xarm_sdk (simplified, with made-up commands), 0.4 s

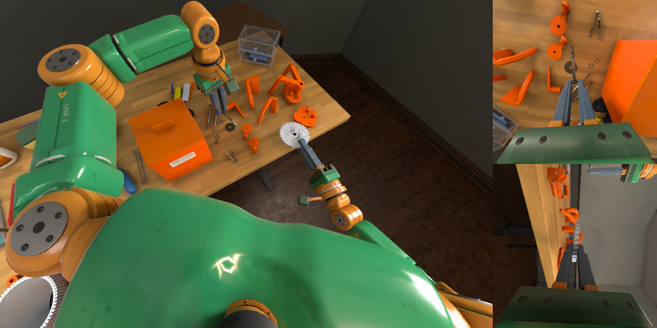R 401 -79 55, 80 60 -2, 6 -4 100, 9. L 432 182 98, 7 0 -100, -85 53 -6, 11. Camera 109 15 501, 38 10 -92, 26 -97 0
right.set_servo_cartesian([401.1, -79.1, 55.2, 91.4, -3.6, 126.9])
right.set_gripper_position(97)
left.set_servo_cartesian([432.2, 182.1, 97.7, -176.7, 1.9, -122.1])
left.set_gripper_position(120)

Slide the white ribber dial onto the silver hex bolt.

right.set_servo_cartesian([397.7, -60.6, 76.0, 95.0, -12.3, 130.3])
right.set_gripper_position(0)
left.set_servo_cartesian([449.0, 153.5, 166.4, -165.6, 1.7, -134.6])
left.set_gripper_position(0)
